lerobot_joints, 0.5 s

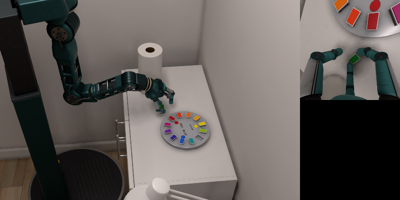R joints 29 -6 125 24 -60 156, 452 -135 23, 41 -4 -91, -91 9 -41, 44, tips 0 -30 153, 26 15 152, -26 15 153. Torso joints 616. Base. Camera -79 -1288 1255, 27 67 -69, 93 -37 0
{"j1.pos": 29.1, "j2.pos": -6.0, "j3.pos": 125.5, "j4.pos": 24.5, "j5.pos": -59.7, "j6.pos": 156.1, "grip.pos": 30, "thumb_x.pos": 0.0, "thumb_y.pos": -30.4, "thumb_z.pos": 152.7, "index_x.pos": 26.0, "index_y.pos": 15.0, "index_z.pos": 152.2, "middle_x.pos": -26.2, "middle_y.pos": 15.1, "middle_z.pos": 152.6, "t1.pos": 615.5, "forward.pos": 0.0, "left.pos": 0.0, "turn_left.pos": 0.0}

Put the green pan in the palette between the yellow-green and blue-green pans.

{"j1.pos": 29.1, "j2.pos": -6.1, "j3.pos": 125.5, "j4.pos": 24.5, "j5.pos": -59.6, "j6.pos": 156.1, "grip.pos": 21, "thumb_x.pos": 0.0, "thumb_y.pos": -24.4, "thumb_z.pos": 152.7, "index_x.pos": 20.5, "index_y.pos": 11.8, "index_z.pos": 151.8, "middle_x.pos": -19.9, "middle_y.pos": 11.5, "middle_z.pos": 151.7, "t1.pos": 615.6, "forward.pos": -0.1, "left.pos": 0.0, "turn_left.pos": 0.0}
